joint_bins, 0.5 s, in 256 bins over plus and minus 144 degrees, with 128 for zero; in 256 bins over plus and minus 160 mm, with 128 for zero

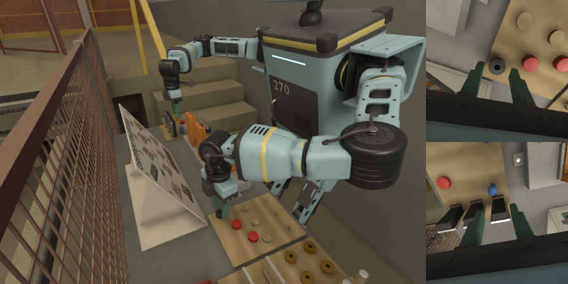R joints 109 58 -101 103 91 -82 44, 470 -324 115, -1 0 -100, -1 100 0, 42. L joints 95 40 -93 93 81 -81 64, 498 218 37, -1 1 -100, -17 99 1, 42. Torso joints 483. Base. Camera 683 643 546, -32 -79 -52, -92 40 -4

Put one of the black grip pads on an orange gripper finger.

128 128 128 128 128 128 128 96 127 128 128 127 127 129 128 4 128 128 128 128
